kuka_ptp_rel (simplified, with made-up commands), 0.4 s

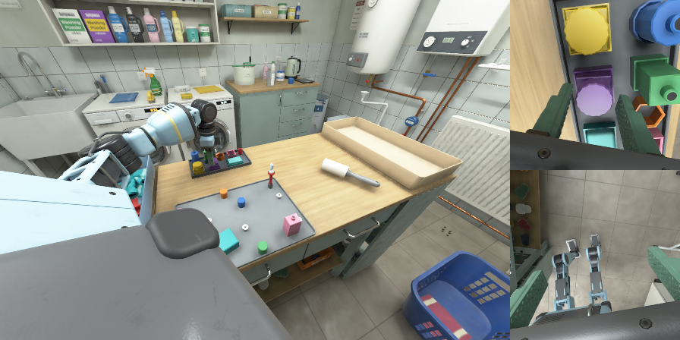R joints 143 41 -71 109 -58 115 -102, 388 -191 343, 0 0 -100, 0 -100 0, 110. L joints 72 75 -34 74 76 -98 134, 455 634 54, -1 0 -100, 63 78 0, 48. Torso joints 394. Base. Head 47 38. Camera 178 63 470, 53 58 -62, 73 -68 0

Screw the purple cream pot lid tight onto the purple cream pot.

R: PTP_REL {A1 -0.08, A2 0.03, A3 -0.04, A4 0.04, A5 -0.05, A6 -0.05, A7 -0.02}
L: PTP_REL {A1 0.17, A2 -0.17, A3 -0.11, A4 -0.33, A5 0.02, A6 -0.10, A7 25.31}
